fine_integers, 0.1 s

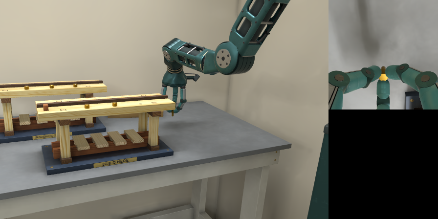R 532 -128 84, 0 0 -100, -55 83 0, 9, tips 0 -12 152, 11 6 152, -12 7 152. Base. Camera -222 762 425, 64 -71 -28, -73 -68 5
53168,-12756,8386,-9027,30069,5,878,0,-1224,15206,1086,627,15229,-1151,664,15182,0,0,0

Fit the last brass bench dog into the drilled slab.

53320,-12792,8720,-9032,30085,16,0,0,-287,14687,-215,-116,14490,-36,56,14575,-6,0,4
